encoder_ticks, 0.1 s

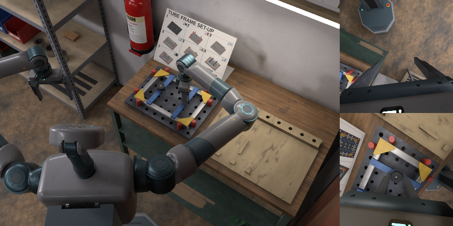R joints 78 55 -74 102 -96 98 150, 600 -353 95, 0 0 -100, -97 25 0, 41. L joints 115 47 -102 116 -72 89 -114, 525 236 237, 0 0 -100, 0 100 0, 128. Torso joints 710. Base. Camera -451 -288 1510, 57 1 -82, -2 -100 -2
2932,2669,1210,3210,956,3157,3760,41,3360,2587,890,3365,1231,3062,756,128,710,0,0,2048

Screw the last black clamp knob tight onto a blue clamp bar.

2932,2669,1210,3211,957,3158,3761,56,3360,2587,890,3365,1231,3062,756,128,710,0,0,2048
